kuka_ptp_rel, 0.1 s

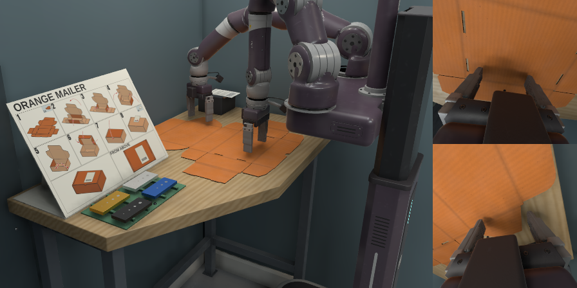R joints -8 69 7 56 3 51 -66, 581 -104 28, -5 3 -100, 95 -30 -6, 94. L joints -35 31 31 120 2 -2 33, 281 36 31, 0 0 -100, 0 -100 0, 94. Torso joints 783. Base. Camera -283 1249 582, 47 -80 -39, -86 -51 1

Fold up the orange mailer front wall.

R: PTP_REL {A1 0.05, A2 0.73, A3 -0.21, A4 -0.69, A5 -0.01, A6 0.18, A7 -0.04}
